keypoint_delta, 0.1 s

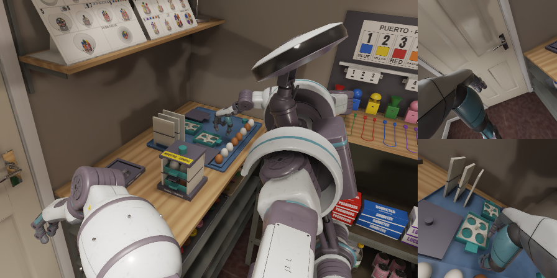R 120 841 1524, 0 100 3, -77 -2 63, 32, tips 21 22 153, 21 94 155, 9 55 93. L -304 627 534, -1 100 0, 96 1 -29, 119, tips 22 14 152, 30 -130 154, 6 -130 154. Base. Camera 931, 3 51 86, 100 -5 0

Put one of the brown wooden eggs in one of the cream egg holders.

R533501494507500502490500493t500500500i499500500m500499500 L500500500500500500500500500 B500500500
